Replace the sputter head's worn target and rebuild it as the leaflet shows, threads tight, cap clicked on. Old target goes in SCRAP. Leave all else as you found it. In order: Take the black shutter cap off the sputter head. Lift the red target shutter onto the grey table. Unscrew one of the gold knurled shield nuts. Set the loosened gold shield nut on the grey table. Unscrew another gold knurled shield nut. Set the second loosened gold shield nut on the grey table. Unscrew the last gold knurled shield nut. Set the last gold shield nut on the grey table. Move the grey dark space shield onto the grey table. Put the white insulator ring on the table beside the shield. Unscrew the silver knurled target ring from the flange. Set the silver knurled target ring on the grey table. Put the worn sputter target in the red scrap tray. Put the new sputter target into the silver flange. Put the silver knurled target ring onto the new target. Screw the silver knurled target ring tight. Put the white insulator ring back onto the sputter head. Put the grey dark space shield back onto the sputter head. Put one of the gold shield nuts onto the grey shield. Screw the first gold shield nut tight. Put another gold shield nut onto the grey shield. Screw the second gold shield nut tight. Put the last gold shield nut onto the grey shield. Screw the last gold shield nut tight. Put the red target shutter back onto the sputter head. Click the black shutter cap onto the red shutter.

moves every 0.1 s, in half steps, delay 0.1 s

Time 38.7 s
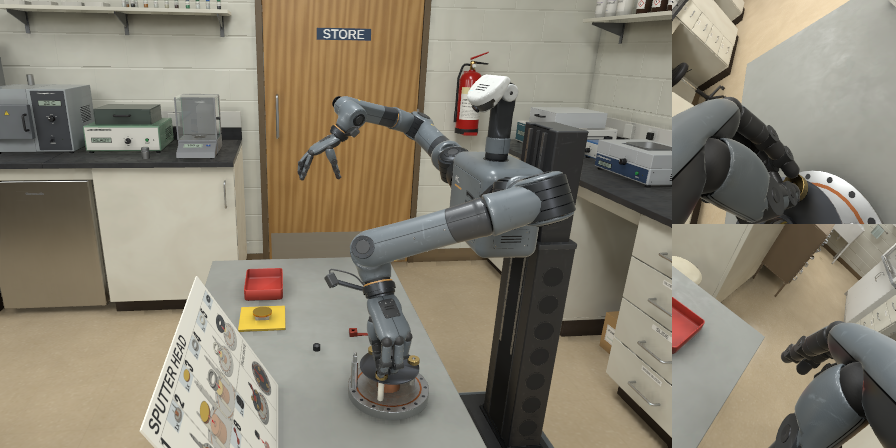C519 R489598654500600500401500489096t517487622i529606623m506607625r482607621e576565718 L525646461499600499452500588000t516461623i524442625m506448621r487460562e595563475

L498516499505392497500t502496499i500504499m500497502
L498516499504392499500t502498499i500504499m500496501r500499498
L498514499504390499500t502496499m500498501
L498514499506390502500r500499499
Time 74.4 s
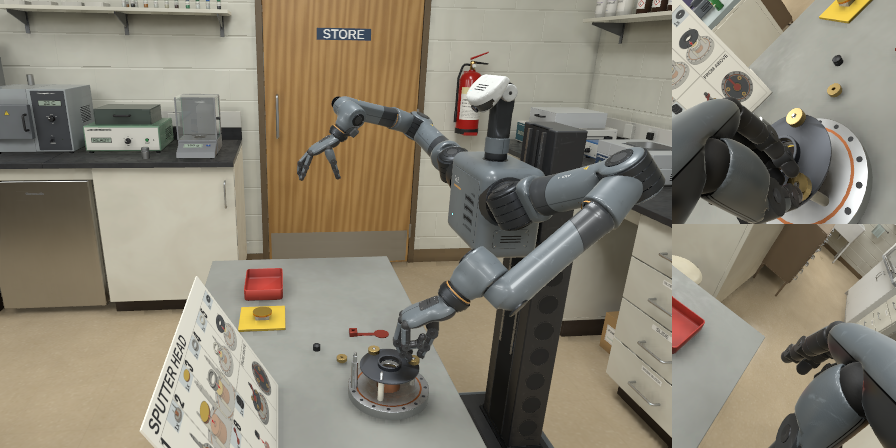C519 R489598653500600501401500489096t517487622i529606623m506607625r482607621e576565718 L543646475499600500600501492008t517464623i525442625m506440627r487460567e643555487

Lm500503498
hold
L500500500500504500500
L501500498500522500500
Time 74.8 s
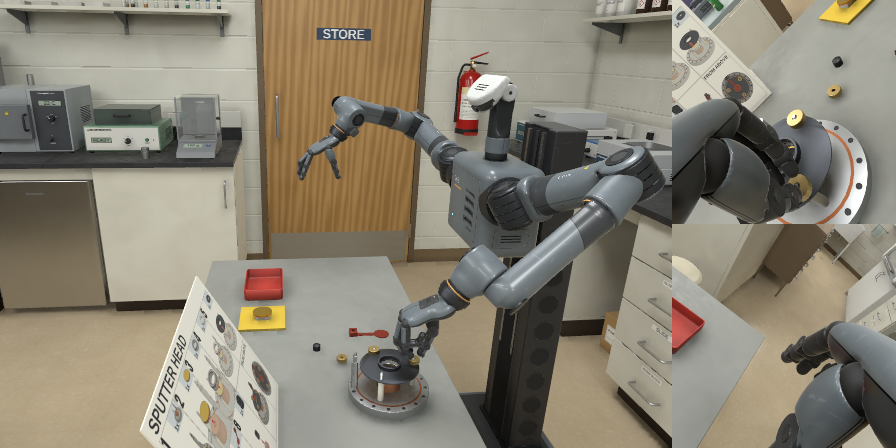C519 R489598653500600501401500489096t517487622i529606623m506607625r482607621e576565718 L544645475500600500600501492006t517464623i525442625m506442625r487460567e643555487

L501500498500548500500
L499500498500580500500
L499500498498604499500
L497500497498616499500
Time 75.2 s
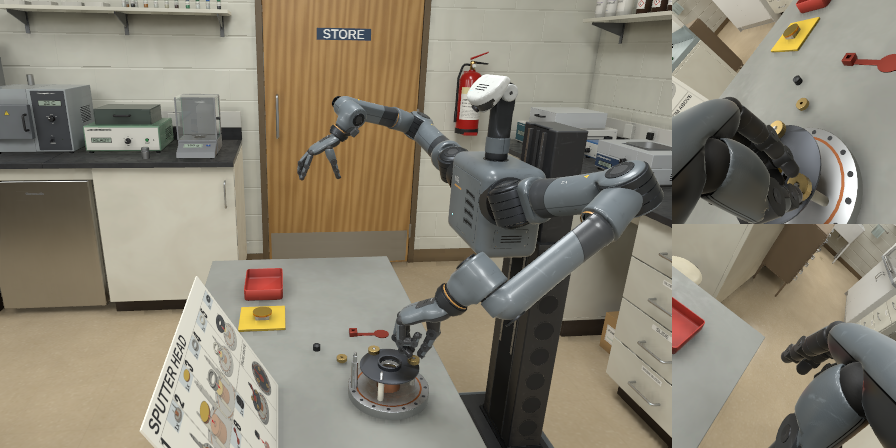C519 R489597653500600501401500489096t517487622i529606623m506607625r482607621e576565718 L544645475500600500586500449006t517464623i525442625m506442625r487460567e641560483

L497500497498618499500
L496500499500618500500
L498500501498618499500
L499502502498618499500
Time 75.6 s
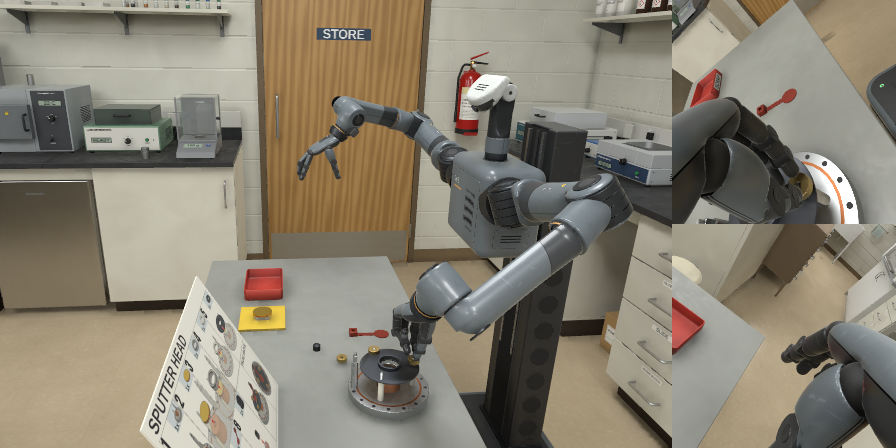C519 R489598653500600501401500489096t517487622i529606623m506607625r482607621e576565718 L543645474498600500504501400006t517464623i525442625m506442625r487460567e618566474

L500502500496618499500
L498502501496618499500
L498502501496618499500e433504503
L499504502496620499500
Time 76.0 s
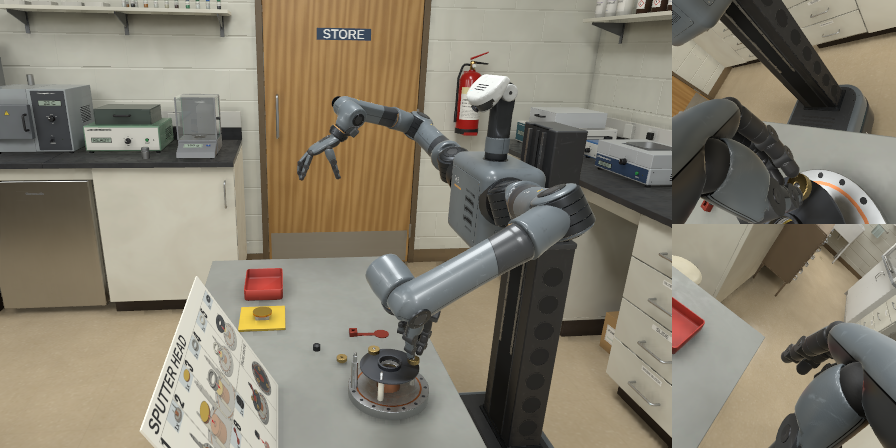C519 R489598653500600501401500489096t517487622i529606623m506607625r482607621e576565718 L543645474498600501425500433006t517464623i525442625m506442625r487460567e603569472

L499500504496620499500
L501502504494618498500
L501502502496618501500
L501502502496618501500
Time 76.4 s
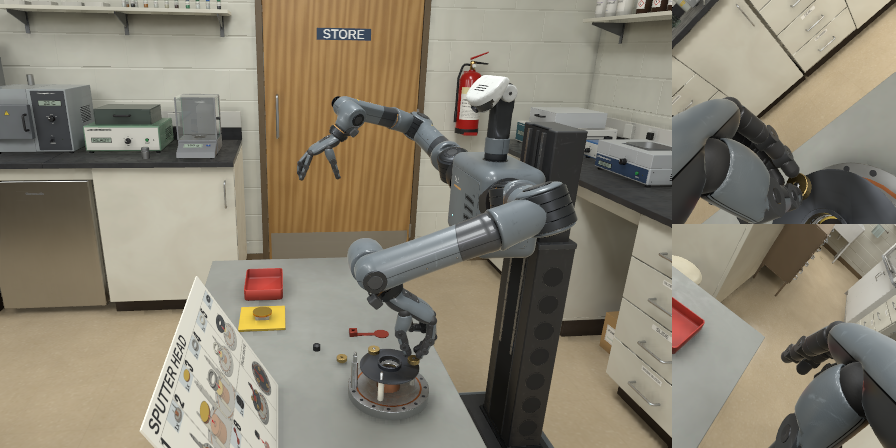C519 R489598653500600501401500489096t517487622i529606623m506607625r482607621e576565718 L542645474499600501400499505006t517464623i525442625m506442625r487460567e599568473

L502502501496618501500
L500500500497620503500
L501500498498620501500
L502498499498618501500
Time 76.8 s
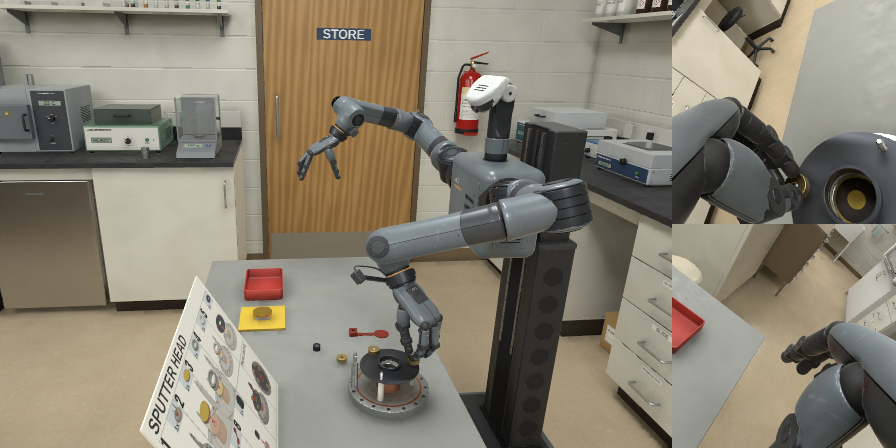C519 R489598653500600501401500489096t517487622i529606623m506607625r482607621e576565718 L542645474500600501441499581006t517464623i525442625m506442625r487460567e606566473

L502498501497618503500
L502498501497618503500e622504524
L504498499497618503500
L502498501499612504500
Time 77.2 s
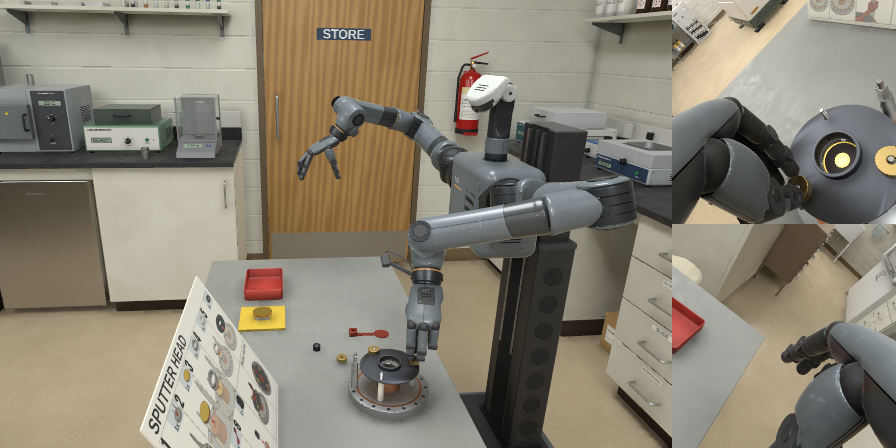C519 R489598653500600501401500489096t517487622i529606623m506607625r482607621e576565718 L543645474501600501525499597006t517464623i525442625m506442625r487460567e628565476

L502498499499606502500e582478549
L501500498497574503500e545472535
L499506496
L499512498501502502500
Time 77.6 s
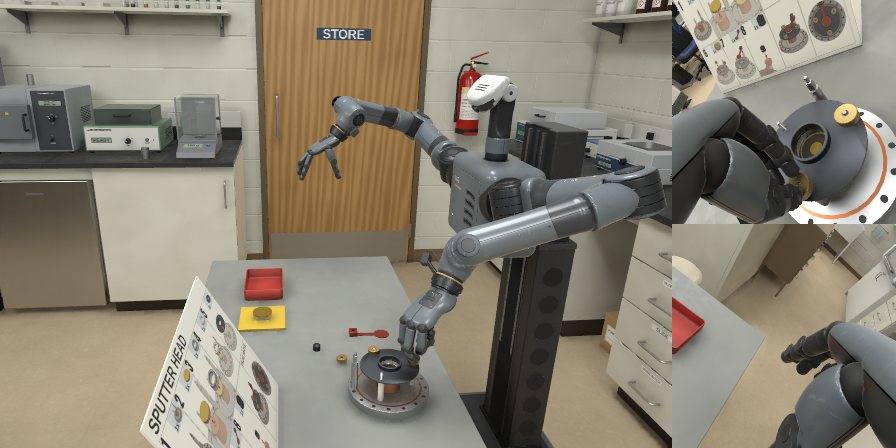C519 R489597653500600501401500489096t517487622i529606623m506607625r482607621e576565718 L543646474500600499578500563006t517464623i525442625m506442625r487460567e645562485

L500514500502490501500
L501512502502470501500
L501510502502446499500
L499512502504420499500m500498501
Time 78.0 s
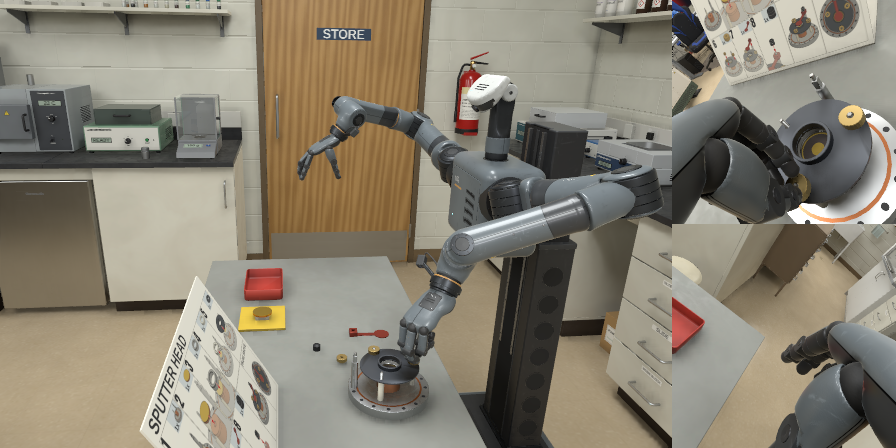C519 R489597654500600501401500489096t517487622i529606623m506607625r482607621e576565718 L543646474499600500568501574006t517464623i525442625m506443623r487460567e643562484

L499512502504402499500t501496499i500502499m500500501
L499512504502394499500t501491498i500504499m500502500r500500497
L497512503502392499500t502486496i499506498m500504499
L497512503502390499500t502486495r500500497
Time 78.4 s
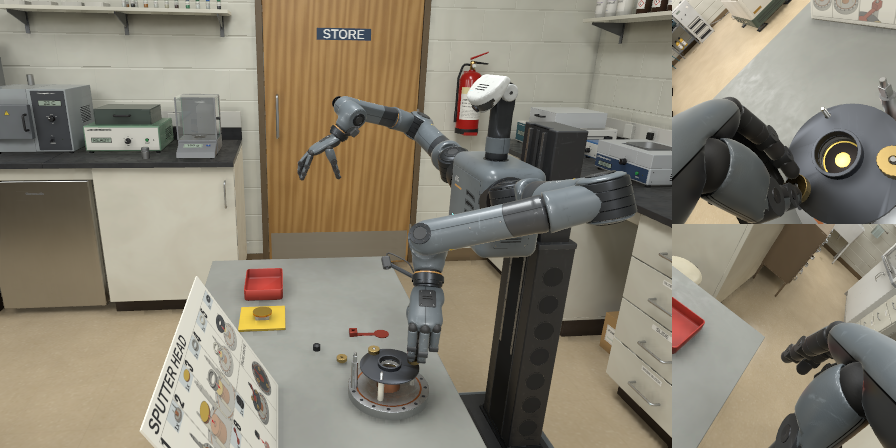C519 R489598654500600501401500489096t517487622i529606623m506607625r482607621e576565718 L543646474499600500503500600004t516463623i524443624m506444623r487460565e627563476

L498512501503390497500t503489496r500500497
L498514501503392497500t503493498i500504499m500499501r500500497
L496514501502392499500t503496499i500503499m500497501r500500497e428514499
L496512501502392499500t503498499i500502499r500500497e444510501
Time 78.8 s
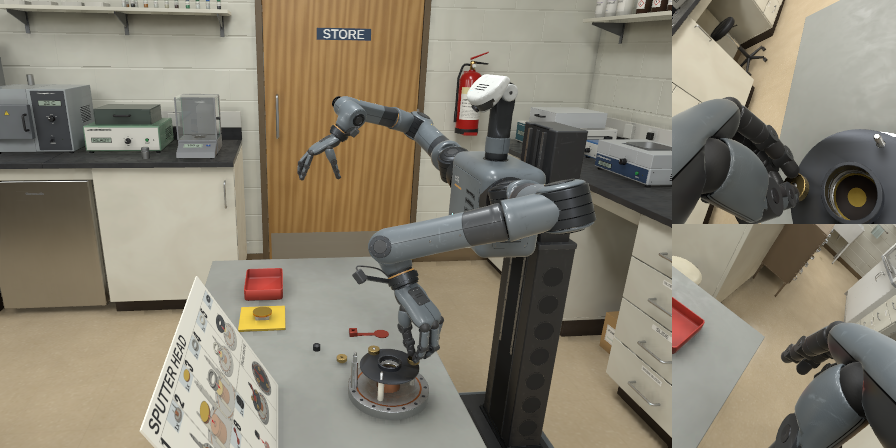C519 R489598654500600500401500489096t517487622i529606623m506607625r482607621e576565718 L543646474499600500430500571002t515462623i524442624m506446623r487460561e607566473

L496512499502390499500t502499500i500502500m500497502r500499498
L499512498504390499500m500498501r500499500
L499510496504392501500t501495498i500504499m500499500
L497510495502392501500t501493498i500504499m500501500r500499499
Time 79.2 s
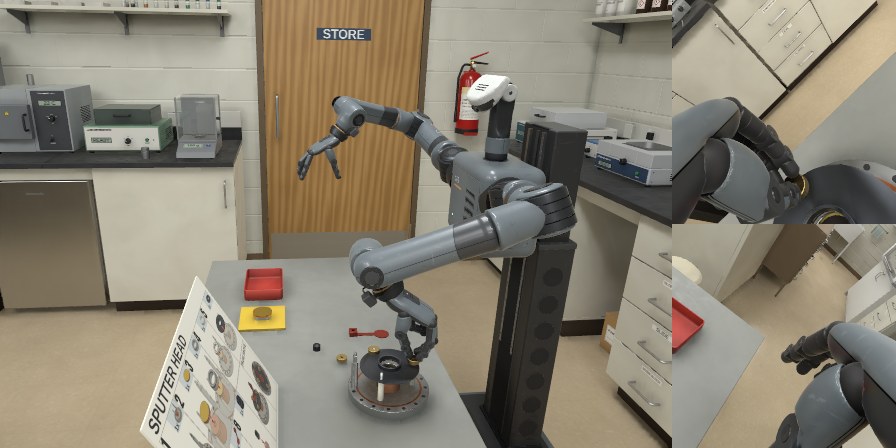C519 R489598654500600500401500489096t517487622i529606623m506607625r482607621e576565718 L543646474500600500400500498003t516462623i524442625m506445623r487459559e598569473

L497510495502390499500t501495498m500499500r500499498
L499508496502390501500t502494498m500501500
L499508496502392501500t502495499m500499500r500499498
L499508496502392501500
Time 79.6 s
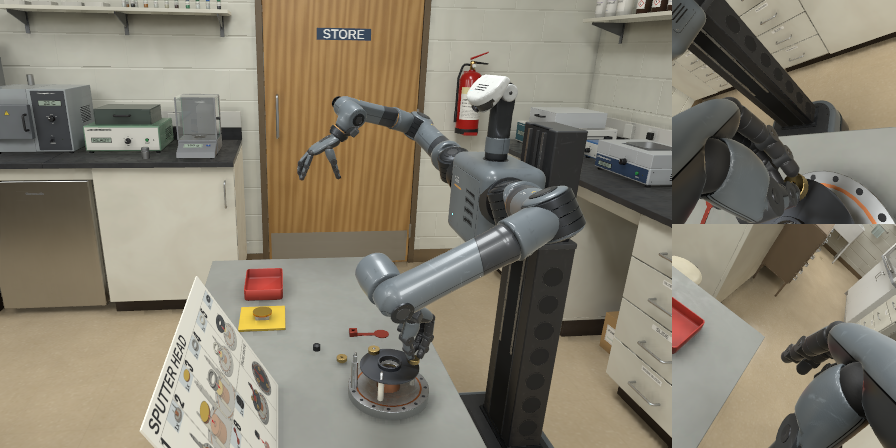C519 R489598654500600500401500489096t517487622i529606623m506607625r482607621e576565718 L543647474500600500432500427002t516462623i525441625m506445623r487458558e602570472

L502506494502390501500
L501506496502390501500t501497499i500504499
L501506496502390501500t501498499m500499501r500500501
L501506496500390500500t501499500i500503499r500501502
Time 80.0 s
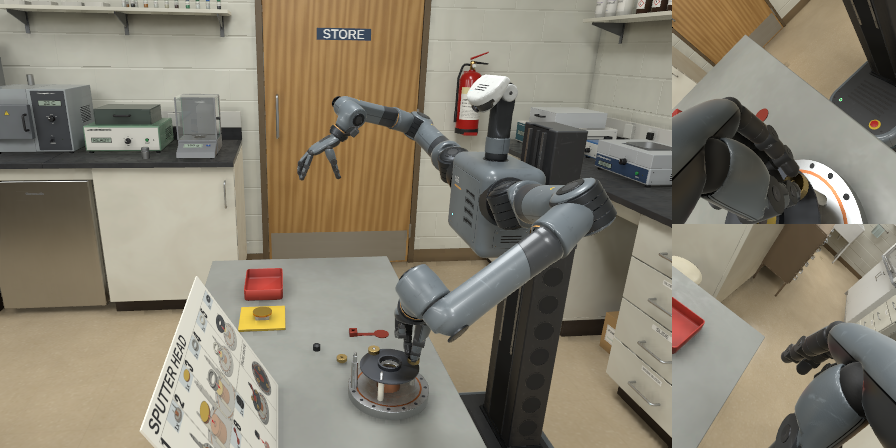C519 R489598654500600500401500489096t517487622i529606623m506607625r482607621e576565718 L543647474500600500505500400002t517461623i525441625m506444623r486457557e615567473

L501508498500390500500t501500500e585476529
L501508498502390501500r500501502e582478534
L502508499502392501500r500501502e573476538
L502508499502392501500
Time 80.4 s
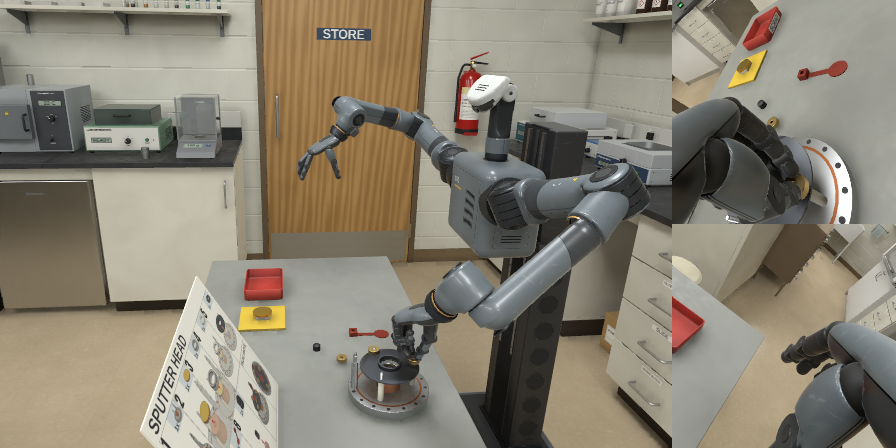C519 R489598654500600500401500489096t517487622i529606623m506607625r482607621e576565718 L543647475500600500576500435003t517462623i525441625m506445623r487458559e633561479

L502508499502392501500t500498499
L501500498502422501500t500497499i500503499
L500490500500466500500m500499500
L498486499t501496499r500499499
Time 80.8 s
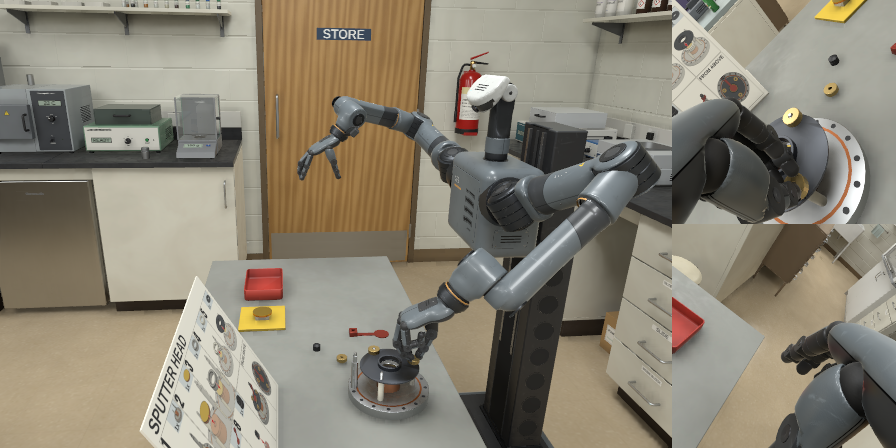C519 R489598654500600501401500489096t517487622i529606623m506607625r482607621e576565718 L543647475500600500600500493003t517462623i525441625m506444624r487459560e640552487

Lt500503501i500500501m500499501r500500501
L502498501i500498501r500500506
hold
Lr500501505
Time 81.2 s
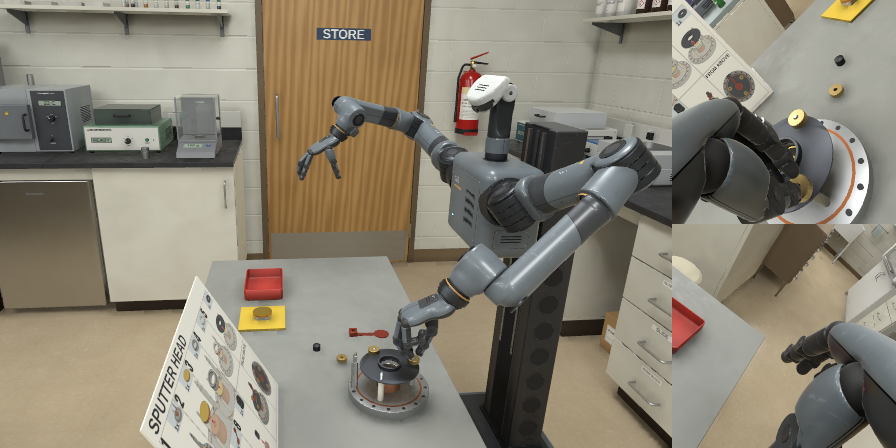C519 R489597653500600501401500489096t517487622i529606623m506607625r482607621e576565718 L543645475500600500600500494004t517463623i524442625m506443624r487459563e641550488

L500500500502516501500
L500500500500540500500
L501500498500570500500
L501500496500598500500
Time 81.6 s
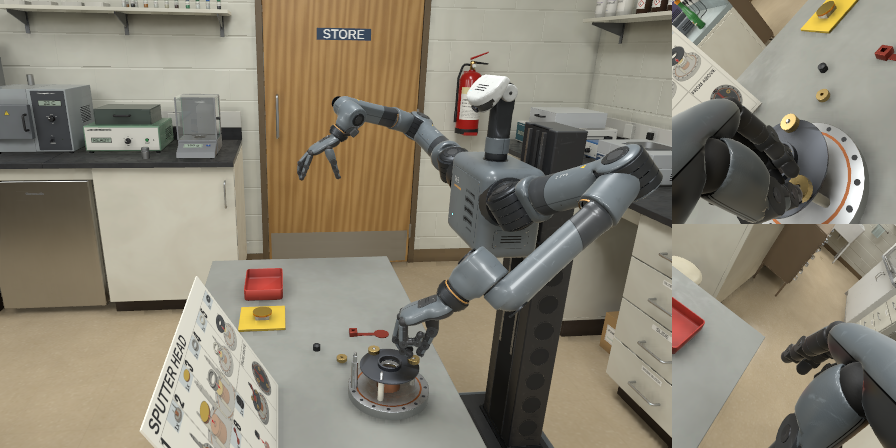C519 R489598653500600501401500489096t517487622i529606623m506607625r482607621e576565718 L543645475500600500596500473005t517464623i524442625m506442625r487460567e641554487

L499500498500614500500
L497500497498620499500
L496500499498620499500
L498500499498618499500
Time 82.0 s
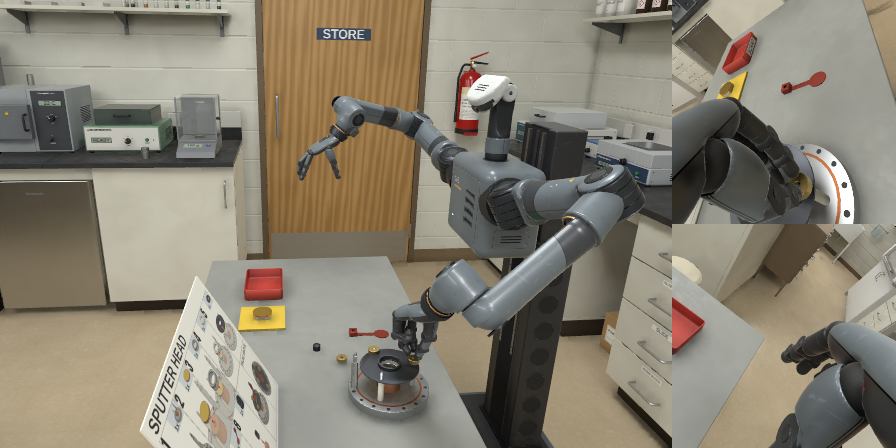C519 R489598653500600501401500489096t517487622i529606623m506607625r482607621e576565718 L543645474499600500544500410005t517464623i524442625m506443625r487460567e630561478

L500500500499618498500
L498502499499618498500
L498502501496620499500
L499502504496620499500e432512498
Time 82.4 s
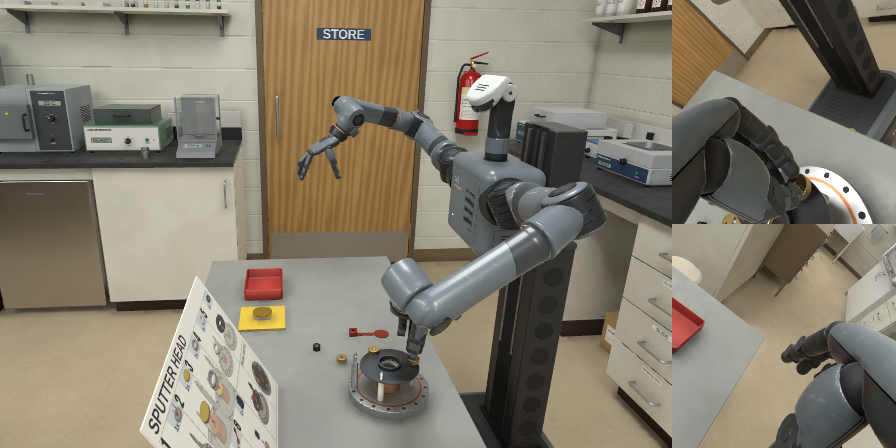C519 R489598653500600501401500489096t517487622i529606623m506607625r482607621e576565718 L543645474499600501458500409005t517464623i524442625m506443625r487460567e611568472

L499502504496618499500
L499500504496620499500
L499502502496620499500
L499502502496618499500
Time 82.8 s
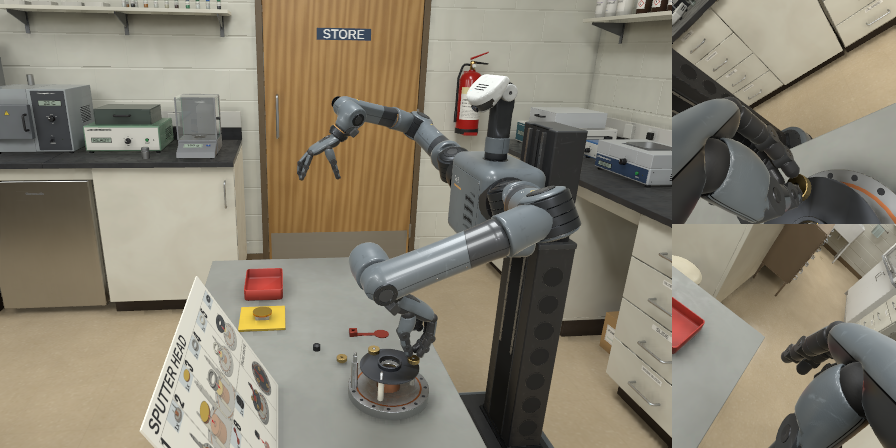C519 R489598653500600501401500489096t517487622i529606623m506607625r482607621e576565718 L543645474499600501403499476005t517464623i524442625m506443625r487460567e600570472

L501502502496618501500
L501502502496620501500
L501500502496620501500
L502498501498618501500
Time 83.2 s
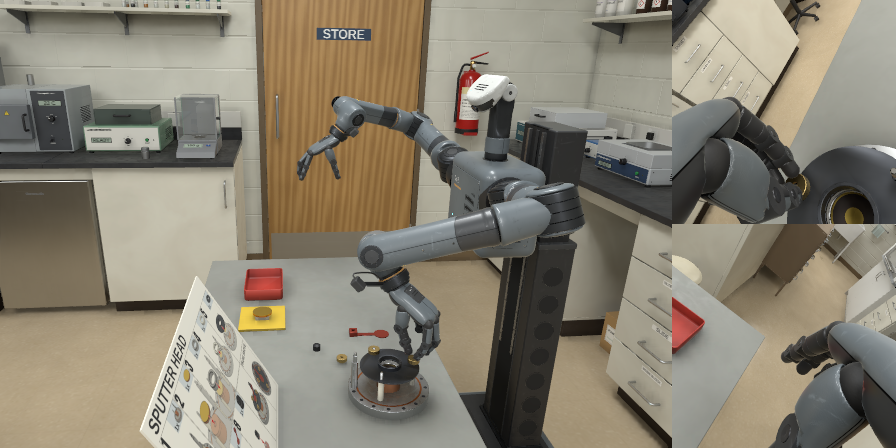C519 R489598653500600501401500489096t517487622i529606623m506607625r482607621e576565718 L542645474500600501428499569005t517464623i524442625m506443625r487460567e605567473

L502498499498618501500
L502500499498618501500e600484514
L502498501498618501500
L502498501498618501500
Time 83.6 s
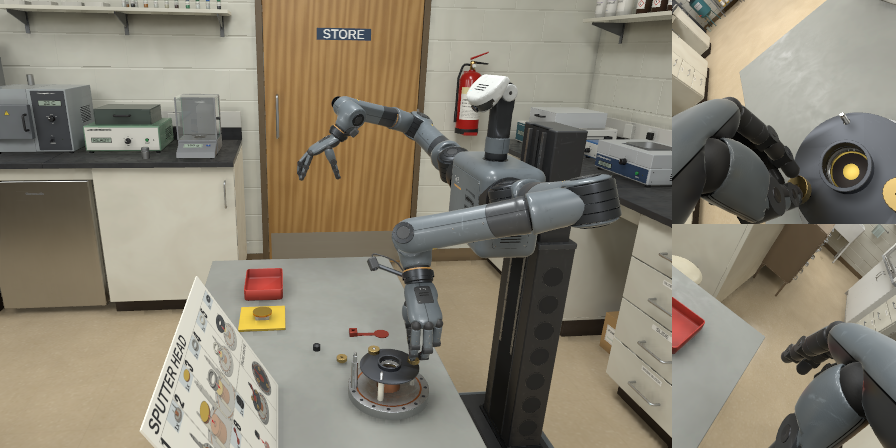C519 R489598653500600501401500489096t517487622i529606623m506607625r482607621e576565718 L542645474500600501496499600005t517464623i524442625m506443625r487460567e619564474

L504498499498614501500
L502498501499608502500
L501500498499586504500e555472542
L499504496499544504500
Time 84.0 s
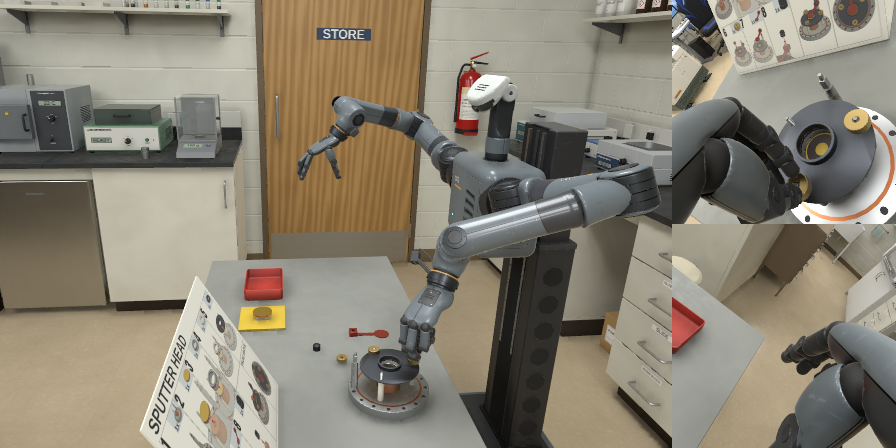C519 R489597653500600501401500489096t517487622i529606623m506607625r482607621e576565718 L543645475501600500571499571005t517464623i524442625m506443625r487460567e641561483

L499510498501508502500e497486505
L498514499502492501500
L500512500502476501500
L501510502502452501500m500499501
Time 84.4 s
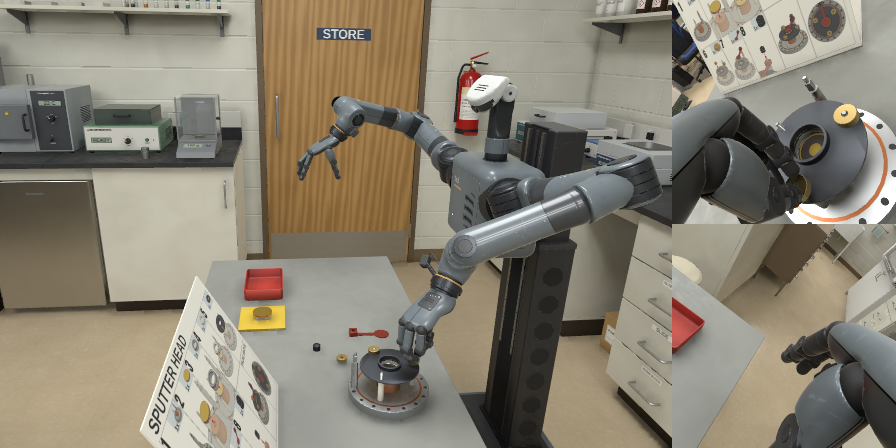C519 R489598653500600501401500489096t517487622i529606623m506607625r482607621e576565718 L543646474500600499575500566005t517464623i524442625m506443624r487460567e642557485

L501510502504428499500
L499512502504408499500m500499501
L499512504502396499500
L499512504502392499500m500498502
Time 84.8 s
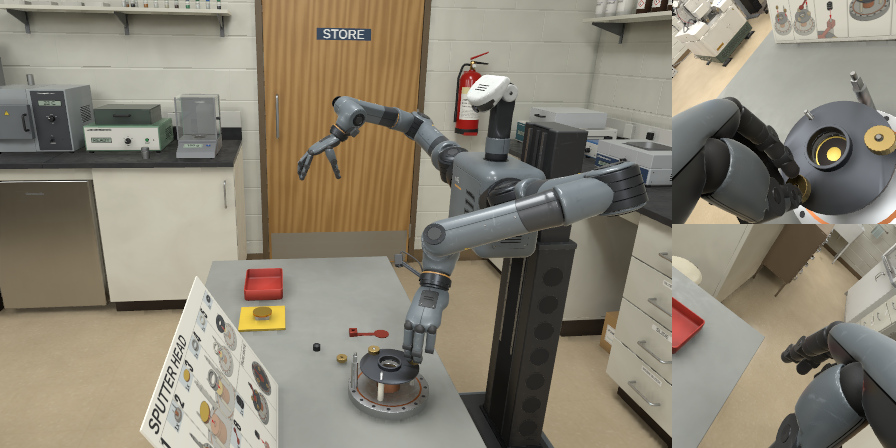C519 R489598654500600501401500489096t517487622i529606623m506607625r482607621e576565718 L543646474499600500528500596005t516464623i524442625m506443623r487460567e632559480

L497512503502392499500
L497512503502392499500m500498503
L497514503502392499500t501500500
L497514503504394499500m500498503e429518495
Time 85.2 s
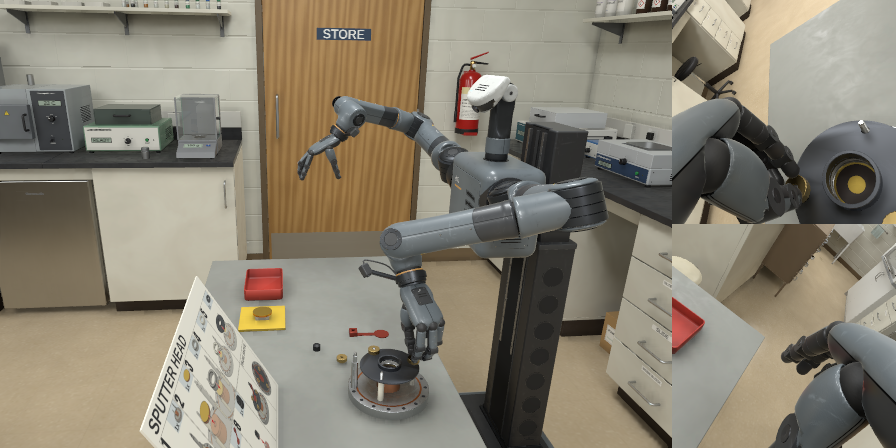C519 R489598653500600501401500489096t517487622i529606623m506607625r482607621e576565718 L543646474499600500451500587006t516464624i524442625m506443624r487460567e612565473

L495514503504394499500m500497503e440516498
L494514500502392501500t501499500
L496514499502392501500t500499500
L495512497502392501500
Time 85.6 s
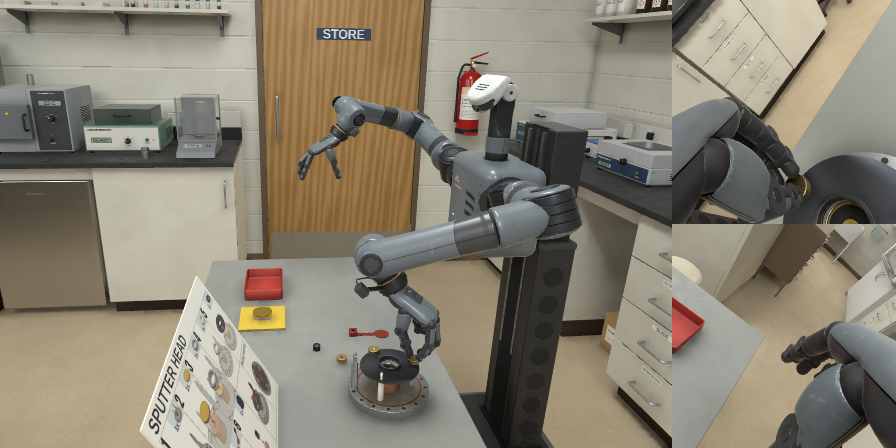C519 R489598654500600500401500489096t517487622i529606623m506607625r482607621e576565718 L543646474500600500403500526006t517464624i524442625m506443624r487460567e601569472

L495512495502392501500m500497503
L495512495502392501500
L498512493500392500500
L498510493500392500500
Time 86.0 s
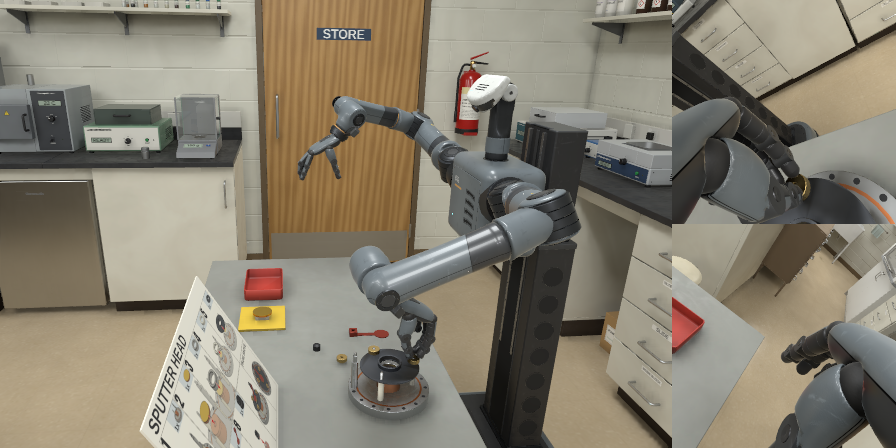C519 R489598654500600500401500489096t517487622i529606623m506607625r482607621e576565718 L543646475500600501414500449006t517464624i525442625m506442625r487460567e600572472

L500510494500392500500
L500510494500392500500i500501500
L500510494502392501500m500499502
L502510494502392501500m500499501
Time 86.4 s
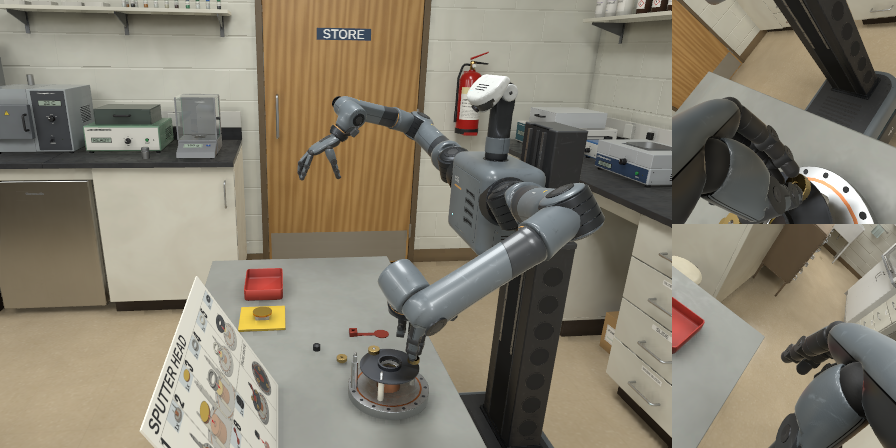C519 R489598654500600500401500489096t517487622i529606623m506607625r482607621e576565718 L543646475499600500476500403006t517464624i525441625m506442625r487460567e610569472

L502510494501392498500
L501510496501392498500e576466527
L503512497502392501500i500501499m500499501
L503512497502392501500
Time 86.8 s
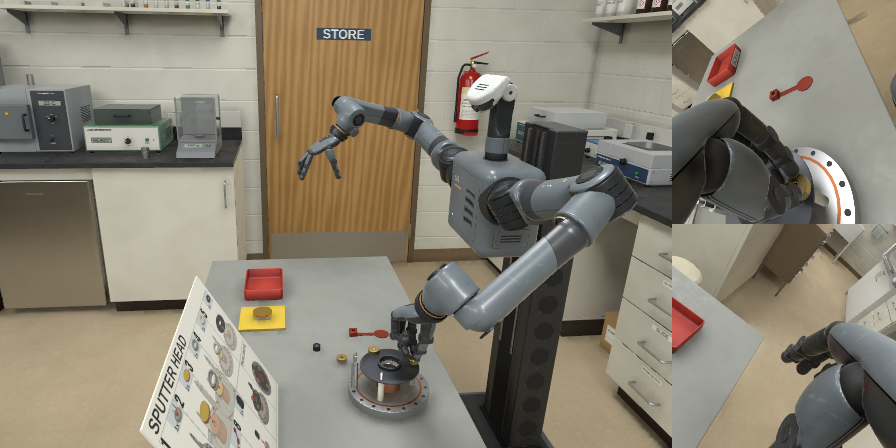C519 R489598654500600500401500489096t517487622i529606623m506607625r482607621e576565718 L543646475499600500560501420005t517464624i524442625m506443625r487460567e630560478

L503510497502390499500
L504512499502392499500
L504506499502412501500
L504496499502454499500
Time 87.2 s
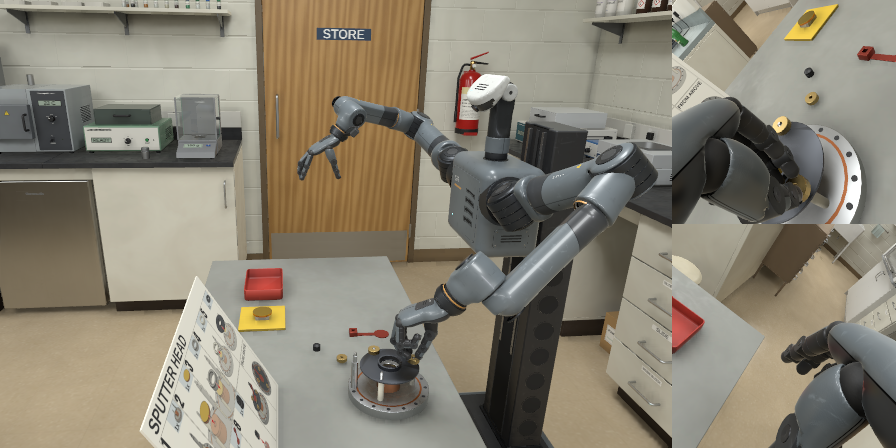C519 R489598654500600501401500489096t517487622i529606623m506607625r482607621e576565718 L543646475499600500597501477005t517464624i524443624m506442625r487460567e638553485

L502490499501486498500
Lm500501499
hold
hold
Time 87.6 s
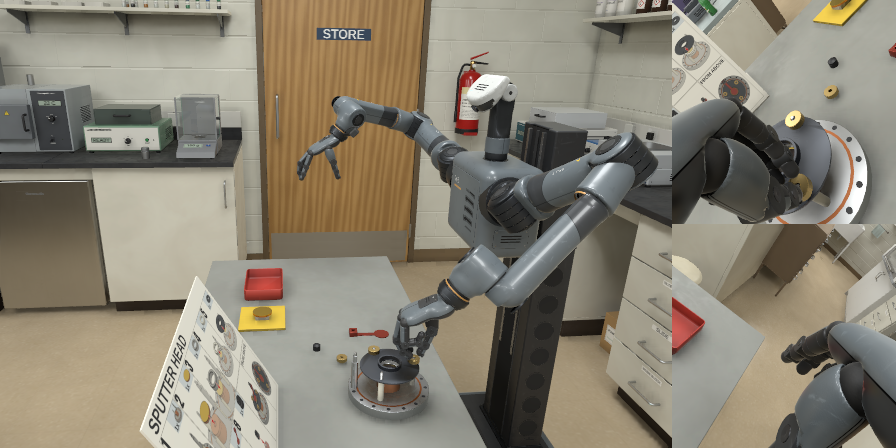C519 R489598653500600501401500489096t517487622i529606623m506607625r482607621e576565718 L544645475500600500599500489006t517464624i524443624m506441626r487460567e639548489

L500500500502522501500t500503500i500498500m500498499
L501502498500550500500t500508500i501492501m500493500e500538475
L501502498500578500500t500511500i501489501m500489500
L501502498500600500500t500509500
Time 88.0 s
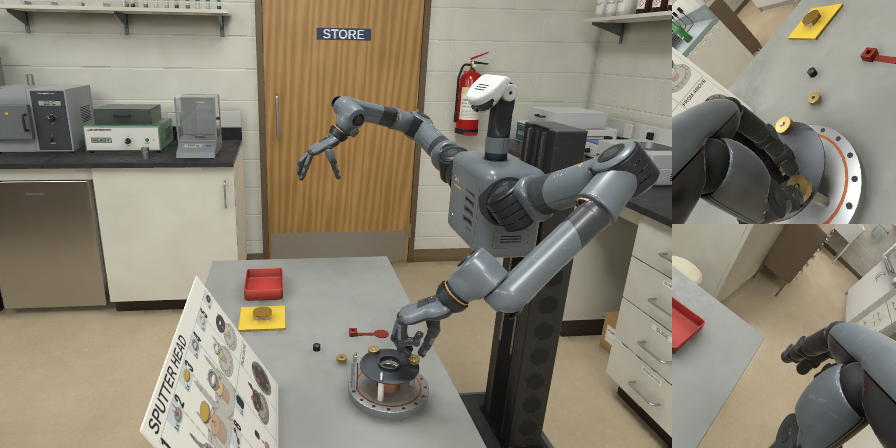C519 R489598653500600501401500489096t517487622i529606623m506607625r482607621e576565718 L544645475500600500593500464014t517468624i525438625m506438625r487460567e639552486

L499500498498610499500
L497498497498612499500
L498498499499612498500
L498500499499612498500
